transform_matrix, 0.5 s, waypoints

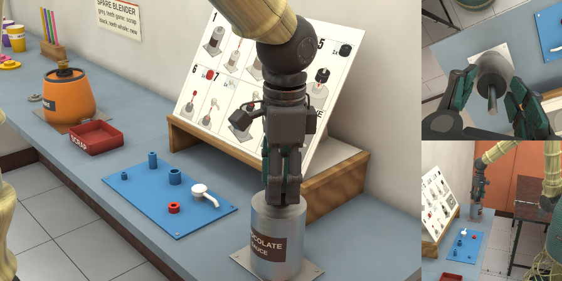R 463 -538 171, 1 0 -100, 99 17 0, 58. Camera -241 -538 599, 88 14 -45, 15 -99 -2
matrix: -0.170 0.985 0.006 0.463 0.985 0.170 -0.004 -0.538 -0.005 0.005 -1.000 0.171; gripper: 0.058

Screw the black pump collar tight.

matrix: -0.611 0.792 0.006 0.464 0.792 0.611 -0.001 -0.538 -0.005 0.004 -1.000 0.171
